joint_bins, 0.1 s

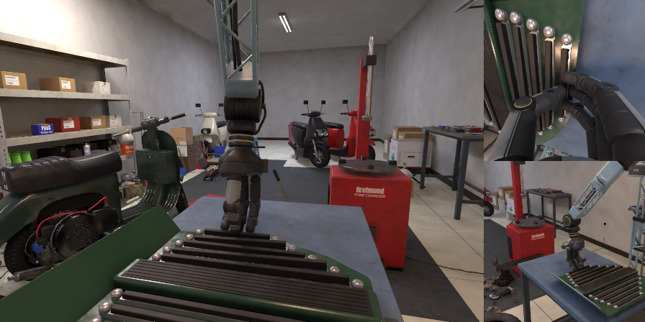R joints -15 93 -40 95 104 56 9, 624 -114 879, 4 26 -97, -12 -96 -26, 4, tips 0 -9 173, 30 5 175, 0 19 178, -30 5 175. Torso joints 919. Camera 524 501 1142, 14 -97 -18, -99 -13 -2

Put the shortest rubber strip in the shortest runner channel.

128 128 128 128 128 128 128 4 128 122 131 128 136 131 128 128 128 128 135 131 128
